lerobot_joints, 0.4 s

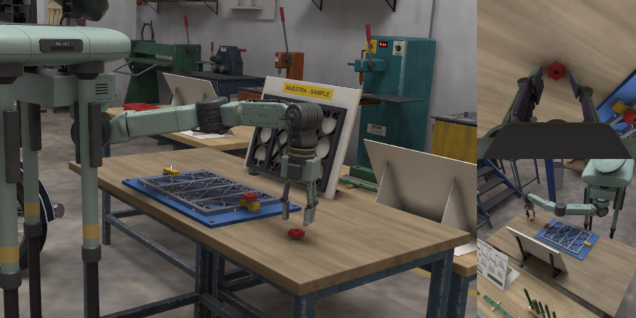R joints 52 101 90 55 -99 -96 62, 338 -652 905, 0 0 -100, -18 98 0, 49. Torso joints 618. Base. Camera -885 -1420 1359, 77 60 -22, 63 -78 4
{"j1.pos": 52.4, "j2.pos": 101.0, "j3.pos": 90.0, "j4.pos": 54.9, "j5.pos": -99.1, "j6.pos": -96.4, "j7.pos": 61.8, "grip.pos": 41, "t1.pos": 618.3, "forward.pos": 0.0, "left.pos": 0.0, "turn_left.pos": 0.0}

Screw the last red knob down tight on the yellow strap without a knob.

{"j1.pos": 52.2, "j2.pos": 100.8, "j3.pos": 90.0, "j4.pos": 55.2, "j5.pos": -98.8, "j6.pos": -96.1, "j7.pos": 61.6, "grip.pos": 41, "t1.pos": 618.3, "forward.pos": 0.0, "left.pos": -0.1, "turn_left.pos": 0.0}
